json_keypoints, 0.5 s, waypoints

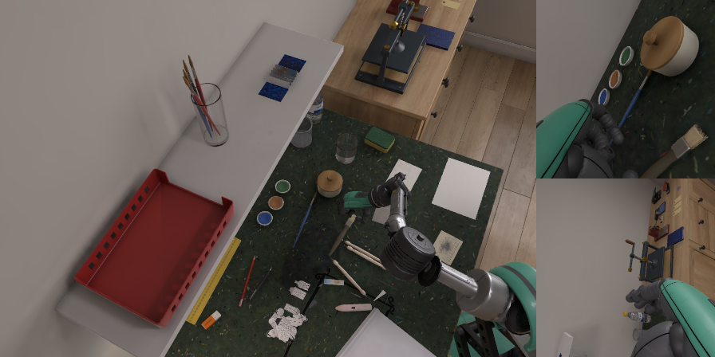R 360 -165 637, 45 89 7, 84 -40 -36, 96, tips 15 -12 123, 21 106 124, 4 106 125, -13 107 122, -28 104 102. L 521 414 86, -23 30 -93, -77 -63 -1, 19, tips 17 -23 106, 17 -70 108, 7 -44 75, -10 -40 67, -21 -39 60. Camera -86 799 1464, 52 -11 -85, -31 -95 -6
{"right": {"points": [306.1, -271.5, 628.2, 311.1, -141.7, 657.8, 408.9, -187.6, 615.4], "thumb": [14.9, -12.0, 123.1], "index": [21.1, 105.6, 124.2], "middle": [3.9, 106.3, 125.3], "ring": [-12.6, 106.7, 121.6], "little": [-28.1, 104.4, 102.2]}, "left": {"points": [548.4, 378.6, 197.6, 505.7, 401.9, 86.1, 535.8, 426.6, 86.5], "thumb": [17.1, -23.0, 106.3], "index": [17.0, -70.1, 107.6], "middle": [6.5, -43.7, 74.7], "ring": [-9.7, -40.3, 66.5], "little": [-21.3, -39.1, 60.0]}}

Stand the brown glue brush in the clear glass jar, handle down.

{"right": {"points": [306.2, -272.0, 628.0, 311.2, -142.1, 657.6, 409.0, -188.0, 615.3]}, "left": {"points": [562.4, 376.5, 117.9, 519.0, 399.9, 6.8, 549.2, 425.1, 7.2], "thumb": [17.1, -22.8, 106.3], "index": [17.0, -70.2, 107.6], "middle": [6.5, -43.7, 74.8], "little": [-21.2, -39.1, 60.1]}}
